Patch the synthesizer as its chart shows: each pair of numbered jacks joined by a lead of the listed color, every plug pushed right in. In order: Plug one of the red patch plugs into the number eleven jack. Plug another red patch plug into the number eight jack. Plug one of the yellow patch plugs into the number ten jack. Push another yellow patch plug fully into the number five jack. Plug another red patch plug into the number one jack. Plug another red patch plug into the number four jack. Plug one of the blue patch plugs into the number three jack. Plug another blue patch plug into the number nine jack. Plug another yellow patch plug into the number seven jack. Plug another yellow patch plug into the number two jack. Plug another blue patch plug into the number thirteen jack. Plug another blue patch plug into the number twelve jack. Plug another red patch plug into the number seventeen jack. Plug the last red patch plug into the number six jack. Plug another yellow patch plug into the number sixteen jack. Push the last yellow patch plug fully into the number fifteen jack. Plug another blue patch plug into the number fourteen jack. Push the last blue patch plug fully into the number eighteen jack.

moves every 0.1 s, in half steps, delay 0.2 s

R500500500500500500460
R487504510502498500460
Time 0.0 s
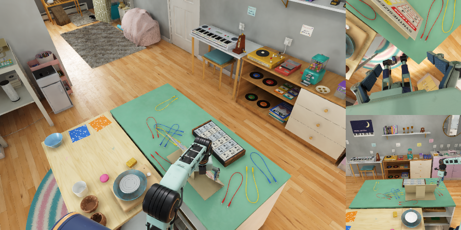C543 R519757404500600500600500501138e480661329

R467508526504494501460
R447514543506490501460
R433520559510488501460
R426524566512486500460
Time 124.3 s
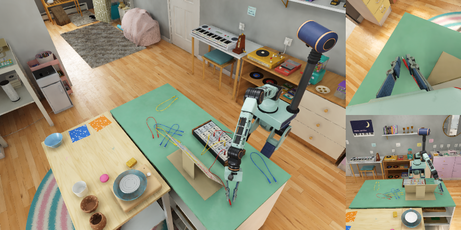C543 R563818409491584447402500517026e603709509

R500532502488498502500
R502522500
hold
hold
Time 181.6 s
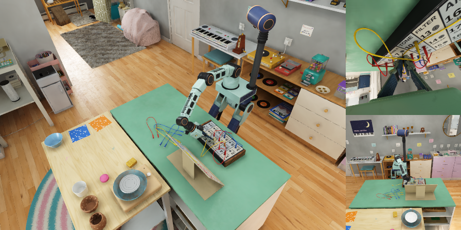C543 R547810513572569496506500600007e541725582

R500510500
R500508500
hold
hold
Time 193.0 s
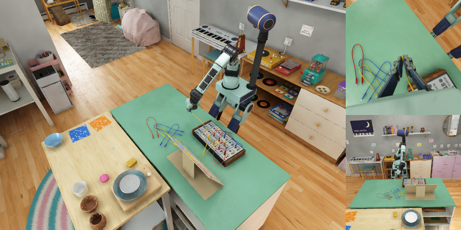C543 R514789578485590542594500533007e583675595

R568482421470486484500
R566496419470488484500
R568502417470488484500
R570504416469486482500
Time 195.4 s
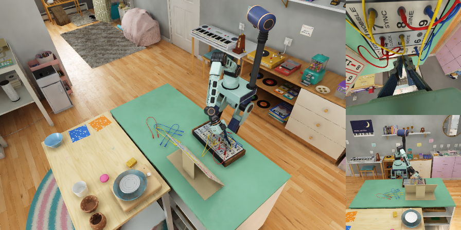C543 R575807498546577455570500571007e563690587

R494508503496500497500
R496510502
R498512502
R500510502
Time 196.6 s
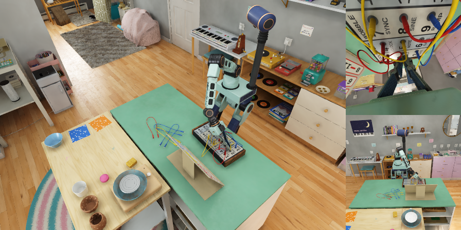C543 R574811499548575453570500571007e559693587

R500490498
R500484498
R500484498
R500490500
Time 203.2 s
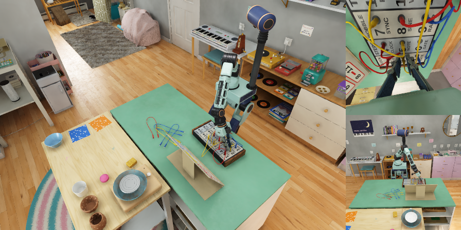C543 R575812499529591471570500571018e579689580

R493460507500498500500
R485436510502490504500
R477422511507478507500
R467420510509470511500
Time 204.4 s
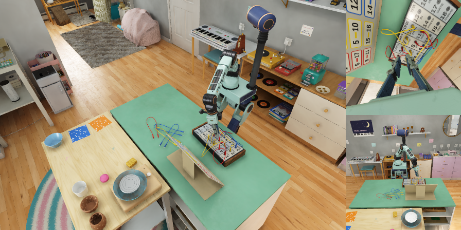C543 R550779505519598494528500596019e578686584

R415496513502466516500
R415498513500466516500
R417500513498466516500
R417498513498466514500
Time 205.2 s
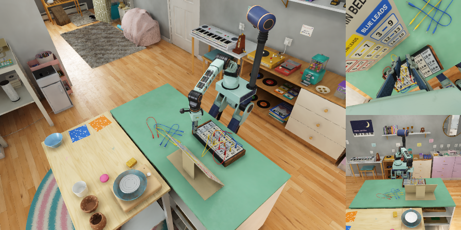C543 R514776512497600499476500597018e567692583

R417500515494466515500
R417500515492466515500
R417502517490466513500
R419510517490466513500
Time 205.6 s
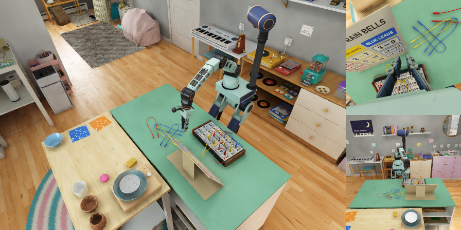C543 R496776516487599493451500587018e561692586

R423524516490466513500
R429538515487466512500
R439552514487466510500
R451564512487466510500
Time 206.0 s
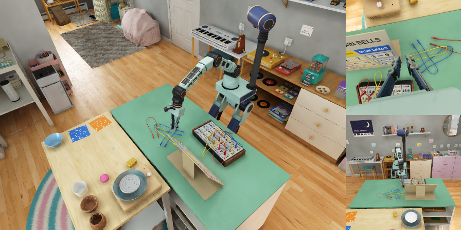C543 R477781520481596480428500569019e551693594

R463576509485466510500
R471580508485466508500
R475580507485466508500
R475580507485468506500
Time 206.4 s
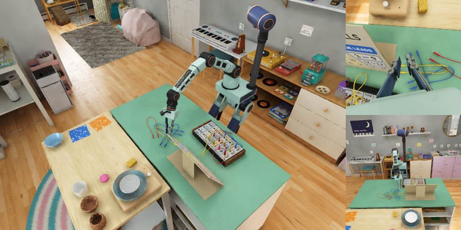C543 R468796523481592466413500549019e541698601

R477568507486472504500
R481556507488476504500
R484544504490480503500
R492528503494488501500
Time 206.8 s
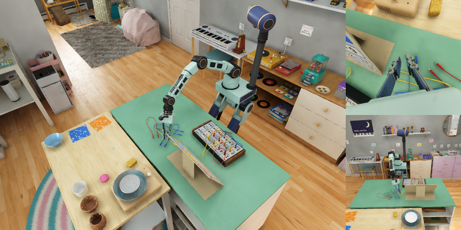C543 R464810524486589456405500530019e532706607

hold
R500502500
R500500500
hold
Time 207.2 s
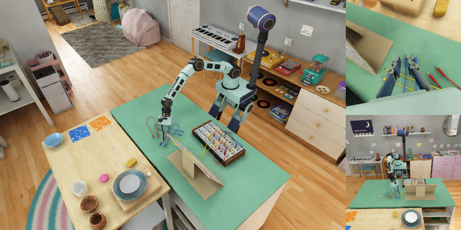C543 R462815525489587452403500523019e526712611

hold
R500512502490500503510
R501526504482500504500
R501536508476502505500
R503536506474502505500
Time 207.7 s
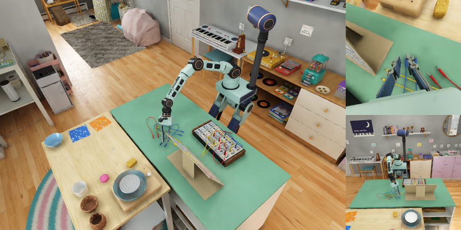C543 R462817525487584448403500523023e525713613

R503532506476502505500
R501528506480502505500
R500524502488502502500
R500520500494502501500
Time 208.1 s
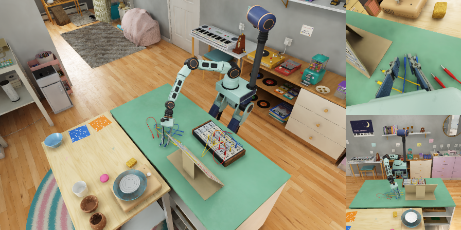C543 R463825527483573434403500525028e517722629

R500514500496500501500
hold
hold
hold
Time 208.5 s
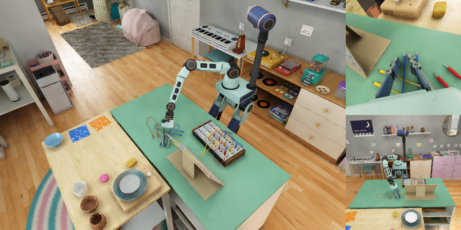C543 R463828526482571431403500525028e516726632

R500502500500500500471
hold
hold
hold
hold
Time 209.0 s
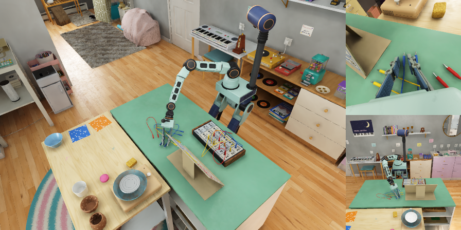C543 R462828527482570431403500525022e515727633

hold
R500500500
hold
R500496500
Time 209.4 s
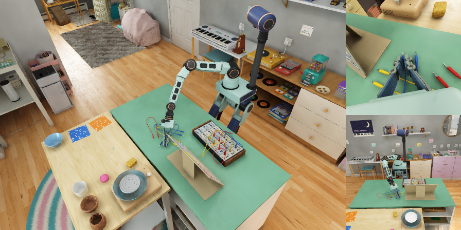C543 R463828527482570431403500525008e516727632

R500478500500504500500
R500452500500510500500
R502424500500514500500
R502406502500516500500
R503400508502516500500
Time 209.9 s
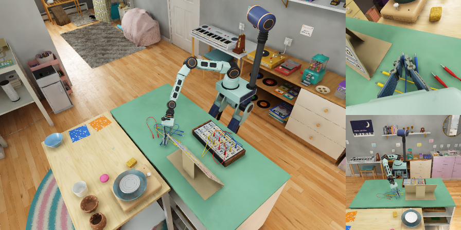C543 R463819527477570432405500532008e519717632

R504394512500518500500
R506396515500518500500
R507396519500518498500
R507396521500518498500
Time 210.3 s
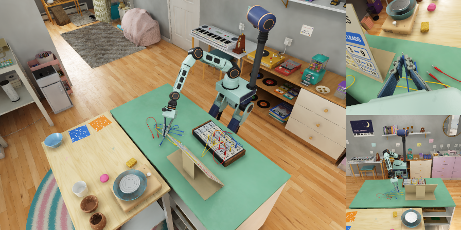C543 R463799529469570435410500543008e526701631

R507396521500518500500
R509396523500518500500
R509396525500518500500
R508396527500520500500
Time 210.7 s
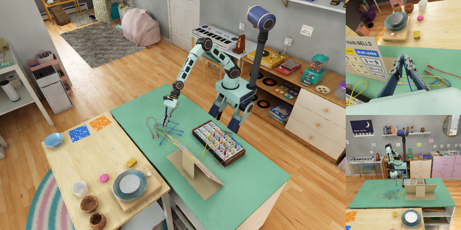C543 R465776533461569440416500554008e542683629

R510398529502520500500
R510400527502518500500
R508396527500518500500
R506394529500518502500
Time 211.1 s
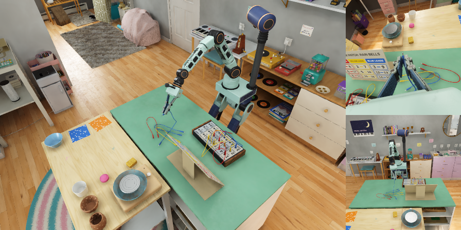C543 R468754539453569446425500566008e561670627

R508398529500518502500
R508400527500520500500
R508400527502520500500
R508398527502518502500
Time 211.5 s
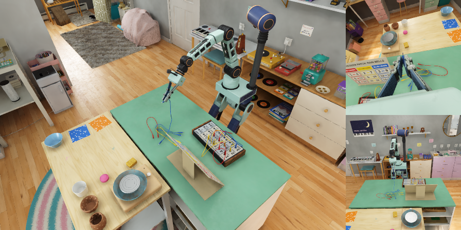C543 R470731545445569452435500576008e577663628

R508396529500518502500
R508396529500518500500
R506400531500520500500
R503406542503520496500
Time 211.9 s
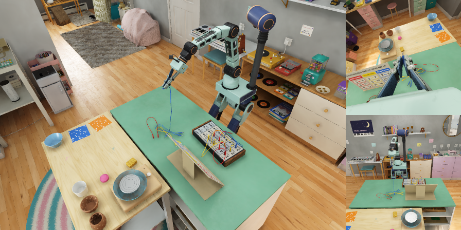C543 R472705552438568461447500585008e586660631

R499414557505518493500
R491440568505516493500
R487468570503516494500
R488490562503512494500
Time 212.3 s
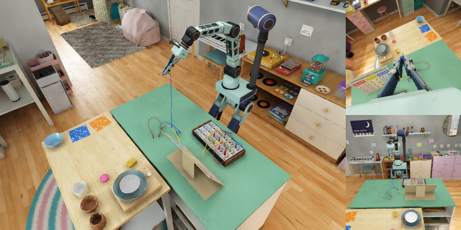C543 R473688562436571471458500591008e587660632

R490500548501508496500
R493506525502506498500
R499504506
hold
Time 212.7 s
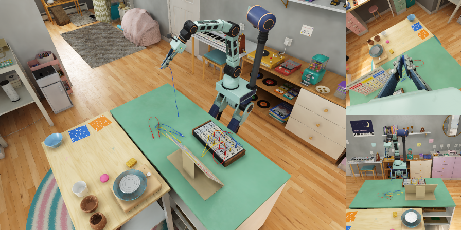C543 R471686574437574477466500594008e587660633

hold
hold
R498502502
R496518519502504498500
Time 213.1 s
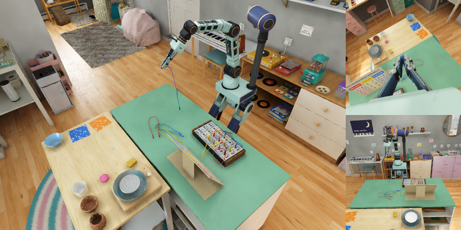C543 R471687574437574478466500594008e587660633

R492538535501510494500
R491566538503514490500
R493588527504518487500
R494604513507520479500
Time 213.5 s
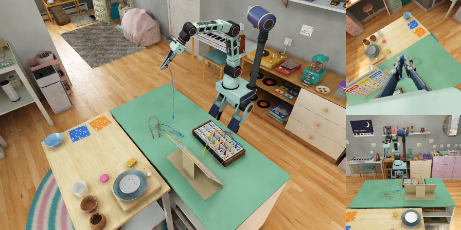C543 R470692579438576481471500596008e588660634

R496604501506518471500
R501602492506518467500
R513598488506518467500
R528592480504518469500
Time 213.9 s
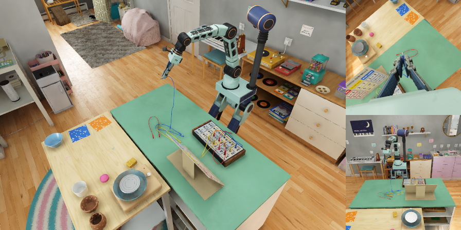C543 R469714581451587492485500599008e582661630

R539586473504518469500
R552578465502518467500
R559570460500518466500
R565564459500518466500
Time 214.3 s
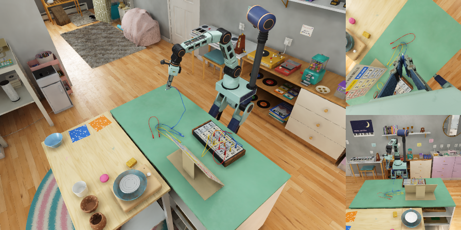C543 R475734576472596500498500600008e572666622

R565562459500516466500
R565562459498516466500
R565562457496518466500
R567562457494520467500
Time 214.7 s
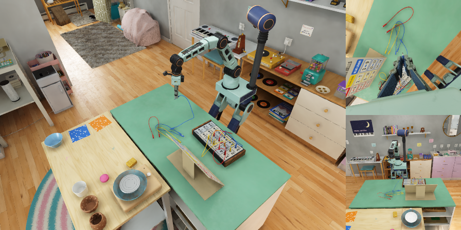C543 R489748567497600501512500599008e565671615

R567562459494518469500
R568564461492518469500
R568562461490518469500
R568562461490518469500
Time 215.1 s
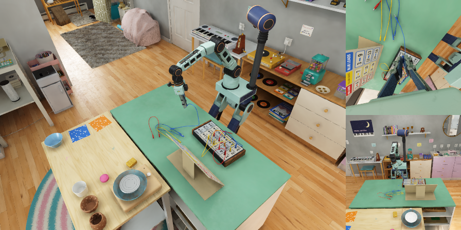C543 R503762557521598495525499597008e560676610

R568564461490518467500
R564568461488518469500
R560576466486518470500
R553580471486518472500
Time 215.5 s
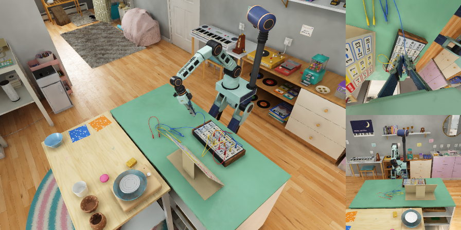C543 R518777548542589483538499592008e555680608

R543586476486518472500
R534584481485516476500
R523578489488514481500
R515560492493508489500
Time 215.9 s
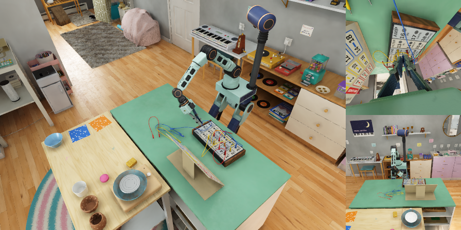C543 R529795542557576468550499587008e547687607

R509546495
R504524498
R502508500
hold
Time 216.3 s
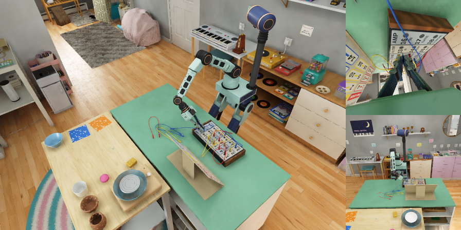C543 R532807540560570462554500584008e539696606

hold
hold
R500502500
R498510502498500498500
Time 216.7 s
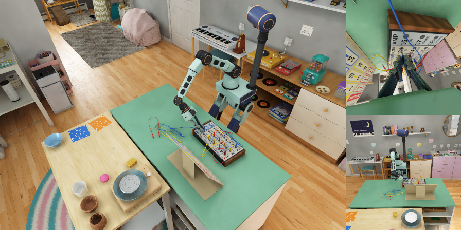C543 R532807540560570462554500584008e539696606

R498518502498500496500
R498518502
R498514500
R500510500
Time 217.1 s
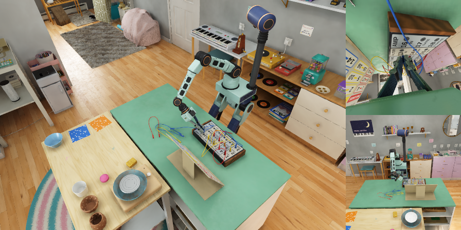C543 R532810540561569461554500584008e537699606

R500510500
R500510500
R500510502
hold
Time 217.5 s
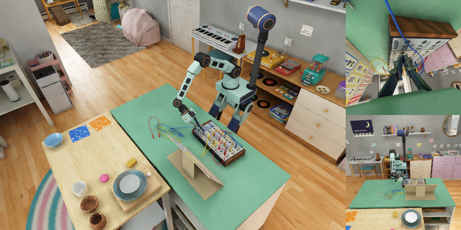C543 R532812540561569461554500584008e537700605

hold
hold
hold
R502504500510500515500
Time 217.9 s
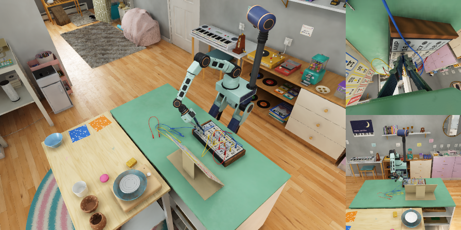C543 R532812540561569461554500584008e536700605

R502504500518500530500
R502500500521500536500
R500502500520500532500
R498506500512500519500
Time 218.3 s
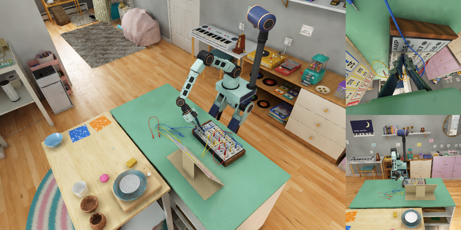C543 R532812540548582468554501584008e546692602

R498512502
hold
hold
hold
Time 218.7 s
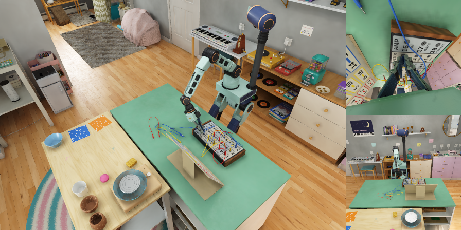C543 R532812540542586472554501584008e550689600

R498516500
R498520500
R498522500
R500518500
R500518500
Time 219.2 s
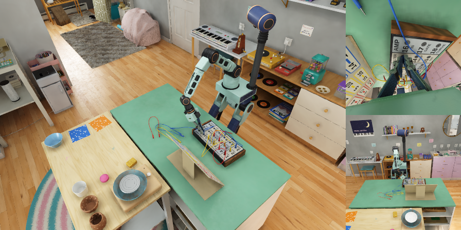C543 R532813540542586472554501584007e549690600

hold
hold
R500512500
R500504500
R500502500
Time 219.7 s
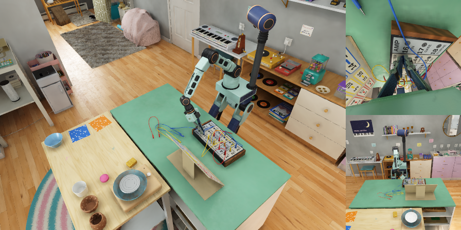C543 R532813540542586472554501584007e549690600

R500498500
R500496500
hold
hold
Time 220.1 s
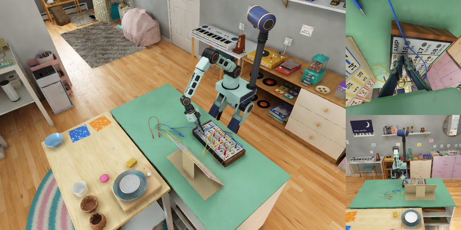C543 R532813540541587473554500584007e550690600

R500496500500500500511
hold
hold
hold
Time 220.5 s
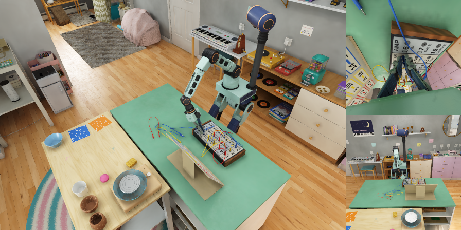C543 R532813540541587473554500584015e550689600

R496488502
R489464507
R481440511505498505500
R474422514510496515500
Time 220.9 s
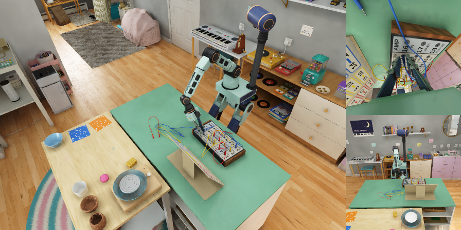C543 R532811541541587473554500584019e550689600

R460420517513494523500
R441428526516492528500
R424450532518492530500
R414472533518492530500
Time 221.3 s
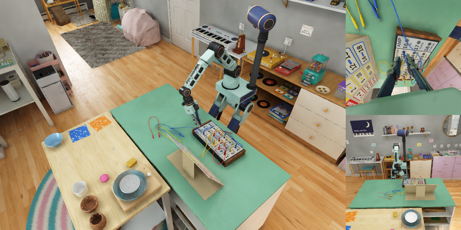C543 R524794544531593481551501586019e558681603

R408486536516492530500
R406492538516492532500
R410498536514492532500
R410504536514492532500
